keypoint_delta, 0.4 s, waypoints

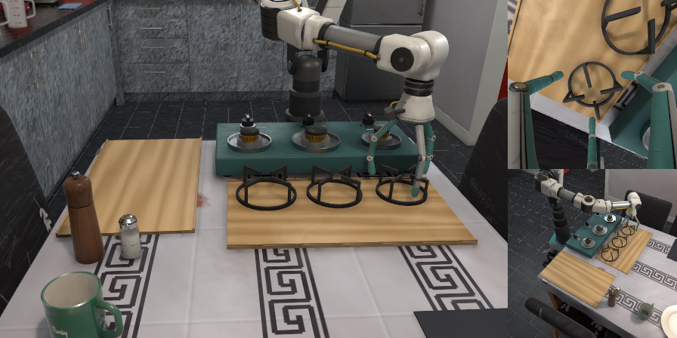R 352 497 986, 0 100 0, -6 0 100, 130, tips 0 -72 200, 62 36 200, -62 36 200. Base. Camera 549, 0 44 90, 100 -1 0

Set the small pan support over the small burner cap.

R500534501501500494499501503t500500500i500500500m500500500 B500500500
